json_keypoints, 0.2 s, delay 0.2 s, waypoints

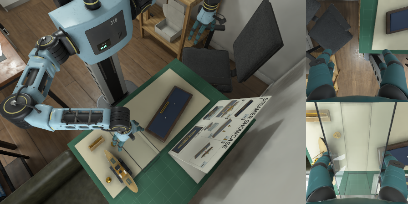R 485 -224 944, 0 0 -100, 1 100 0, 112, tips 19 -66 131, 19 66 131, -19 66 131, -19 -66 131. L 378 365 1084, 0 0 -100, 0 -100 0, 112, tips 19 66 131, 19 -66 131, -19 -66 131, -19 66 131. Base. Camera 702 -278 1687, -32 30 -90, 69 72 0
{"right": {"points": [485.4, -223.6, 1063.6, 484.8, -289.4, 943.6, 485.8, -157.7, 943.6], "thumb": [18.6, -65.9, 131.2], "index": [18.6, 65.7, 131.2], "middle": [-18.6, 65.7, 131.2], "ring": [-18.6, -65.7, 131.2]}, "left": {"points": [378.0, 365.4, 1203.6, 377.9, 299.4, 1083.7, 377.8, 431.1, 1083.6], "thumb": [18.6, 66.1, 131.1], "index": [18.6, -66.1, 131.0], "middle": [-18.6, -66.1, 131.0], "ring": [-18.6, 66.1, 131.0]}, "base": [0.0, 0.0, 0.000]}

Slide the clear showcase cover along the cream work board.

{"right": {"points": [485.3, -223.5, 1062.1, 485.2, -280.8, 942.2, 485.2, -166.5, 942.0], "thumb": [18.6, -54.0, 131.1], "index": [18.6, 53.9, 131.1], "middle": [-18.6, 54.0, 131.1], "ring": [-18.6, -53.8, 131.2]}, "left": {"points": [378.0, 365.2, 1203.7, 377.9, 299.2, 1083.7, 377.9, 430.9, 1083.6]}, "base": [-0.2, 0.3, 0.000]}
